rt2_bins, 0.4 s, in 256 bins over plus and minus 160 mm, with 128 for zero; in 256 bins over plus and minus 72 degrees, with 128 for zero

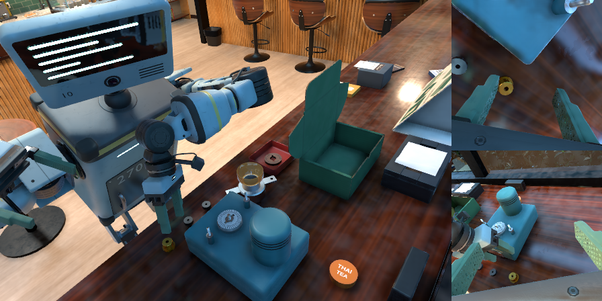R 344 -283 322, 77 48 -42, 51 -86 -7, 110. L 394 -105 112, 25 -24 -94, 45 -83 33, 66. Base. Camera 846 -325 650, -58 55 -60, 74 66 -12

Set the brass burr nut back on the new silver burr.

0 128 128 128 128 128 128 0 110 117 104 144 146 139 103 128 128 128
